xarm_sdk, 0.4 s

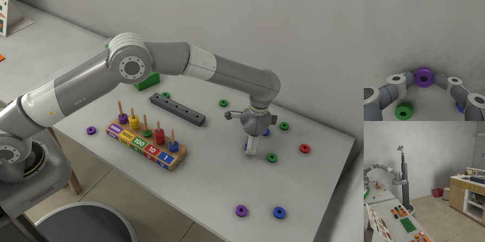R 704 -319 23, 0 0 -100, 77 64 0, 30, tips 0 -29 176, 30 122 159, 0 25 178, -30 122 159. Base. Camera 94 -692 880, 43 53 -73, 77 -64 -2
arm.set_servo_cartesian([704.0, -318.5, 23.2, -179.9, -0.1, 129.8])
arm.set_gripper_position(170)
arm.move_thumb(0.0, -29.0, 175.6)
arm.move_index(30.3, 122.1, 159.3)
arm.move_middle(0.0, 24.7, 177.6)
arm.move_ring(-30.3, 121.5, 159.5)
base.move(0.0, 0.0, 0.0)

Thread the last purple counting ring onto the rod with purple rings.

arm.set_servo_cartesian([693.0, -302.5, 50.3, -179.9, -0.2, 128.3])
arm.set_gripper_position(82)
arm.move_thumb(0.0, -11.6, 169.2)
arm.move_index(30.3, 109.3, 169.1)
arm.move_middle(0.0, -0.4, 167.3)
arm.move_ring(-30.3, 109.1, 169.2)
